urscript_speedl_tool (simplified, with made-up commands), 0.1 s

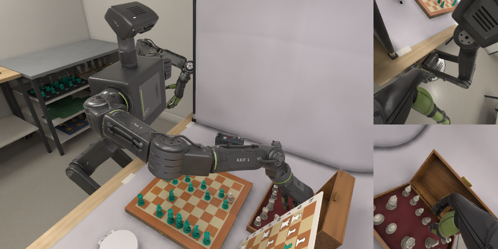R 331 638 484, 1 100 0, 94 -1 -35, 23, tips 15 28 124, 24 65 126, 6 65 125, -10 40 66, -21 39 59. L -134 598 1207, -87 48 10, -24 -60 76, 96, tips 15 12 123, 21 -106 124, 4 -106 125, -13 -107 122, -28 -104 102. Base. Camera 1453, -1 55 84, 100 1 0

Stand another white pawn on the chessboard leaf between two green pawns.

right: speedl(in_tool([0.002, 0.000, 0.064, 0.00, 0.00, 0.00]), a=5)
right: rq_move(194)
right: set_thumb([0.000, 0.000, 0.000])
right: set_index([0.000, 0.000, 0.000])
right: set_middle([0.000, 0.000, 0.000])
right: set_ring([0.000, 0.000, 0.000])
right: set_little([0.000, 0.000, 0.000])
left: speedl(in_tool([0.000, 0.000, 0.000, 0.00, 0.00, 0.00]), a=5)
left: rq_move(0)
left: set_thumb([0.000, 0.000, 0.000])
left: set_index([0.000, 0.000, 0.000])
left: set_middle([0.000, 0.000, 0.000])
left: set_ring([0.000, 0.000, 0.000])
left: set_little([0.000, 0.000, 0.000])
set_base([0.000, 0.000, 0.00])
